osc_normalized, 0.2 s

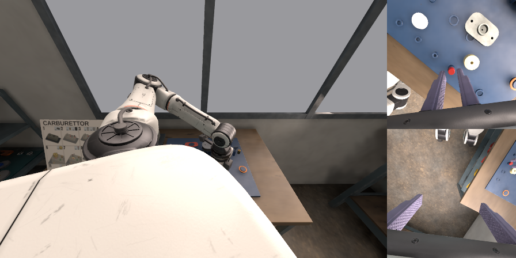R 441 5 423, 0 0 -100, 0 100 0, 128. L 291 334 67, 0 0 -100, 85 52 0, 26. Base. Head 70 38. Camera 99 81 586, 27 74 -61, 94 -34 0

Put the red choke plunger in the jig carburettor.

[0.000, 0.000, 0.000, 0.000, 0.000, 0.000, -1.00, 0.000, 0.000, -0.083, 0.003, 0.007, 0.000, 0.60, 0.000, 0.000, 0.000, 0.000, 0.000]
